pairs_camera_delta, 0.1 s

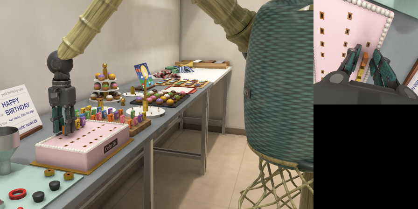R -332 82 1142, -1 97 24, -94 -9 34, 34. Base. Camera 447, 0 -97 -23

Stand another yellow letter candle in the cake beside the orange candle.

position x=+0 y=-14 z=-2 | base forward=+0 left=+0 turn_left=+0.0
